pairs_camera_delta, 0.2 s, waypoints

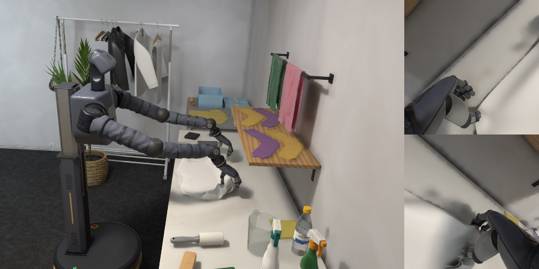R 142 272 1819, -8 93 35, 100 7 3, 45, tips 15 19 125, 21 79 125, 5 81 125, -13 75 122, -28 77 109. L 139 131 2196, -8 93 35, -99 -11 6, 36, tips 15 -21 125, 21 -72 125, 4 -73 125, -13 -73 122, -28 -75 109. Base. Camera 1042, 6 -93 -35

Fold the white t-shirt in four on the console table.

R: position x=-11 y=-23 z=-8 rotation rx=+0.3 ry=-2.4 rz=-2.0 grip=+8 thumb thumb_x=+0 thumb_y=-4 thumb_z=+0 index index_x=-1 index_y=+5 index_z=+0 middle middle_x=-1 middle_y=+4 middle_z=+0 ring ring_x=+0 ring_y=+2 ring_z=+0 little little_x=+0 little_y=+2 little_z=+0 | L: position x=-7 y=-21 z=-7 rotation rx=-0.5 ry=+3.1 rz=-0.1 grip=+8 thumb thumb_x=+0 thumb_y=+6 thumb_z=+0 index index_x=+0 index_y=-6 index_z=+0 middle middle_x=+0 middle_y=-6 middle_z=+0 ring ring_x=+0 ring_y=-5 ring_z=+0 little little_x=+0 little_y=-5 little_z=+0 | base forward=+0 left=+0 turn_left=+0.0
